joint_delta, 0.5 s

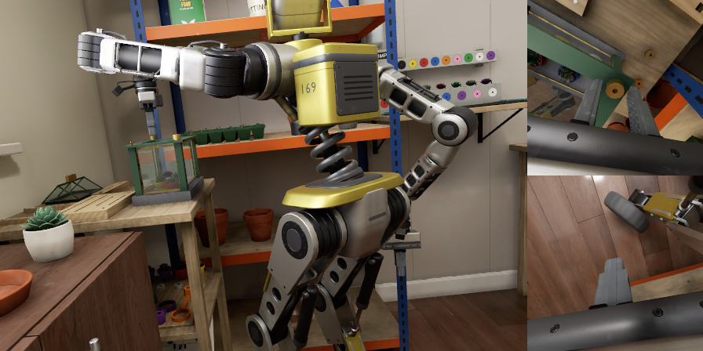R joints -58 11 4 100 -158 48 -150, -24 -270 528, -9 11 -99, 64 77 3, 0. L joints 111 43 -104 85 -75 92 -69, 500 239 1020, 0 0 -100, 95 -32 0, 32. Torso joints 379. Base. Camera -625 618 1033, 81 -57 -17, -59 -80 -10

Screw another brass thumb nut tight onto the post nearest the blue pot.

R501500500498500499500501 L527446494436532520642500 B500500500
